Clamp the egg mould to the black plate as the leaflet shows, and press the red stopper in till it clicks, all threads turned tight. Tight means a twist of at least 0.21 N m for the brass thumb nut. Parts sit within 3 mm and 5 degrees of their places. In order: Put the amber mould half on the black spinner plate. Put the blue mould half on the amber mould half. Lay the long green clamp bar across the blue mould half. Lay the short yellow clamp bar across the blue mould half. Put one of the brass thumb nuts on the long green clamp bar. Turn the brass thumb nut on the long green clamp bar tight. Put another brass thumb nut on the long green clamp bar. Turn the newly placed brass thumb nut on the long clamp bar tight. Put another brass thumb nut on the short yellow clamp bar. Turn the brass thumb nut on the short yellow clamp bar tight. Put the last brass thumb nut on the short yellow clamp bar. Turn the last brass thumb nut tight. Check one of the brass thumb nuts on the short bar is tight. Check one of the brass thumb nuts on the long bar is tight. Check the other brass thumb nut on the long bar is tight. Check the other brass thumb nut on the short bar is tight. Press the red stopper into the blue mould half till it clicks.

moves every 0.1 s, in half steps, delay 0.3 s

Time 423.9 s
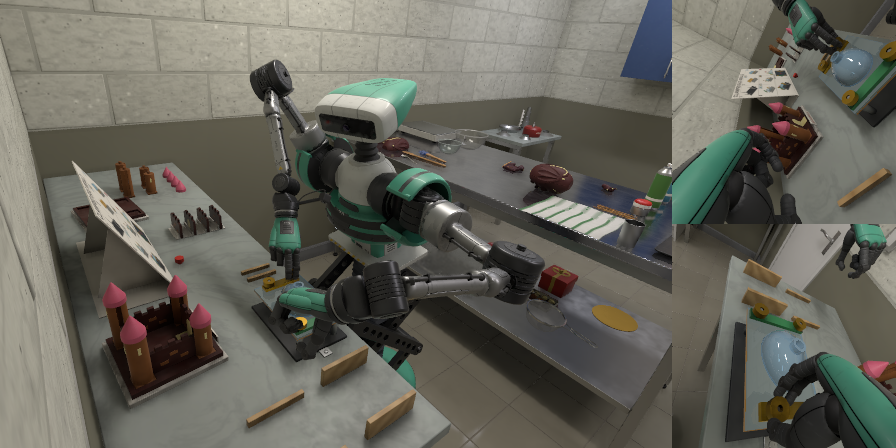C526 R482639460501600500507500400022t516529624i524566625m506566625r490543556l478542551e456535543 L489617372461591488562517423016t517474607i517431608m506456574r490460566l479461560e588593401

R496502499499610504500e493544415
R496500499500612503500
R496500499500612503500t498516495m500494498
R497500500502610504500e529540414
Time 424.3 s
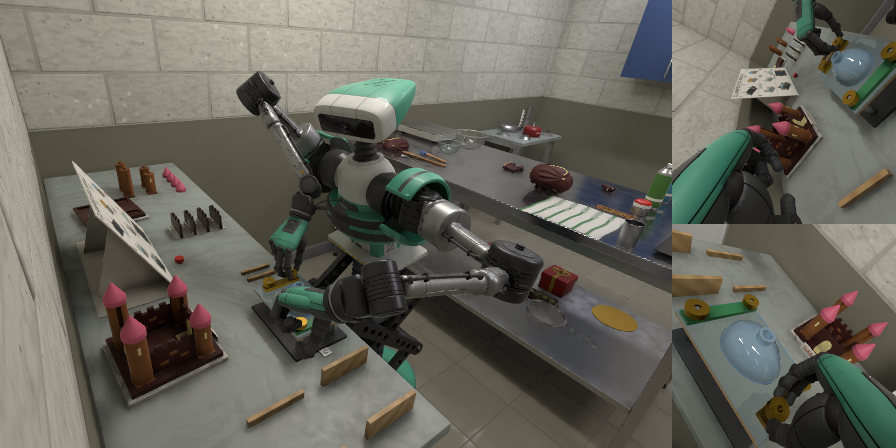C526 R482639460501600499442500418022t516528624i524566625m506565625r490543556l478542551e448543536 L489617373461591488562516423016t517474607i517431608m506456574r490460566l479461560e588594401

R498500499502610504500e496584415
R498500499500610503500e477614423
R498500499499600502500t503517496i499494498e475614444
R499500502502560501500
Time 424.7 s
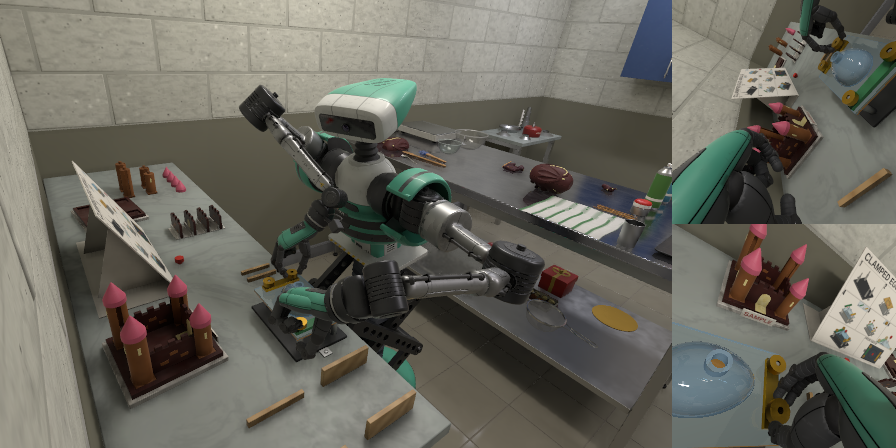C526 R482639459501600499401501488022t513527624i524564625m506565625r490543556l478542551e454550518 L489617372461591488562516423016t517474607i517431608m506456574r490460566l479461560e588594401

R499500502502520501500e497524490
Rt505517495
hold
Rt503512497i499495499m500495498
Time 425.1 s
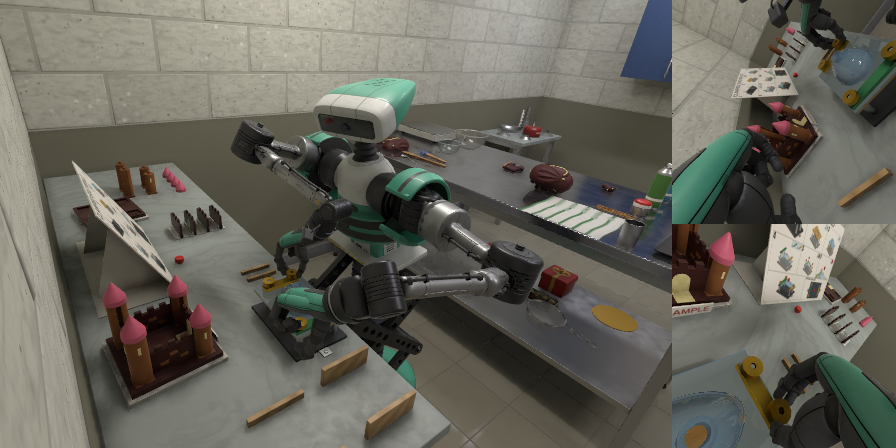C526 R481639459500600500410500544022t512528624i524564625m506565625r490543556l478542551e449570506 L489617372461591488562516423016t517474607i517431608m506456574r490460566l479461560e588593401

R500500500500496500500t500503500i500499500m500499500
R501500498500492500500t499500500i500501500m500501500
R501500498500488500500t499499500i500501500m500501500
R501500498500476500500t500498500i500502500m500502500
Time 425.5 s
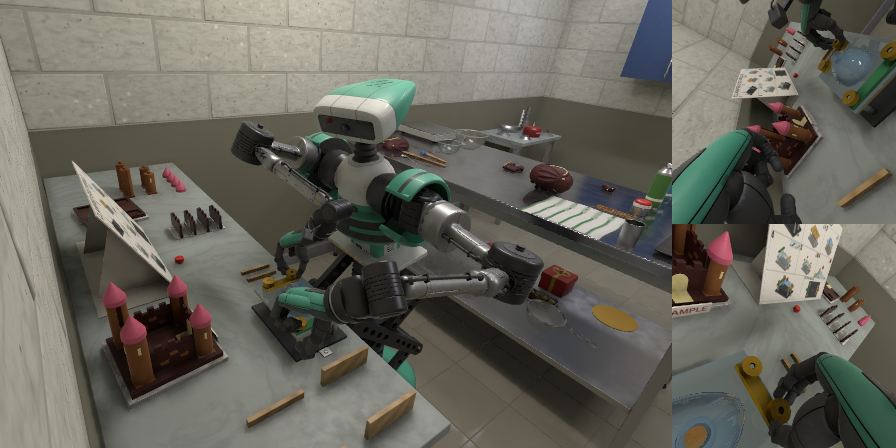C526 R481639459500600500410500544022t513528624i524565625m506565625r490543556l478542551e449570506 L489617373461591488562516423016t517474607i517431608m506456574r490460566l479461560e587594401

R503500500500442500500t500497500i500502500m500502500e481496518
R502500501500410500500t500495500i500505500m500505500r500499502l500499501e463506532
R502500504501396498500t501496500m500505499r500499504l500499503
R501500506501394498500t502498500m500503500l500499503
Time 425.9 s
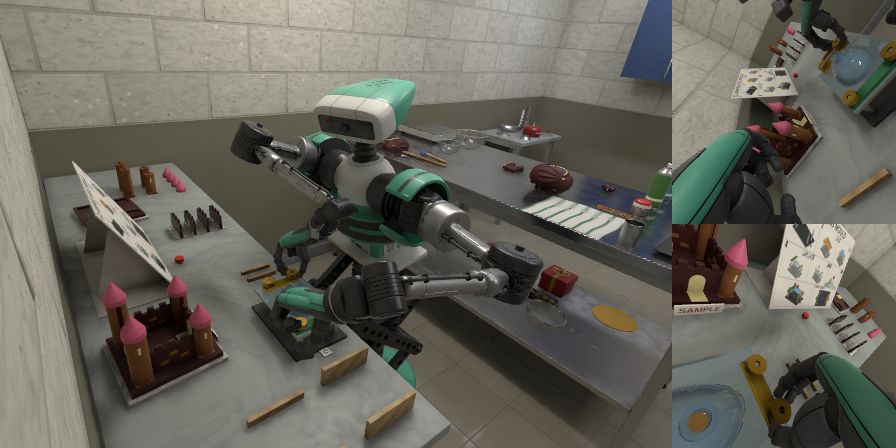C526 R482639459500600500404500529027t512526624i524567625m506568626r490543556l478542551e449570507 L489617372461591488562516423016t517474607i517431608m506456574r490460566l479461560e587594401

R498500503500396500500t502499500i500502500r500499506l501498506
R499500502500396500500l500500503
R500500503501394498500r500499505l500500503e446510599
R499500504501396498500r500500502l500500502
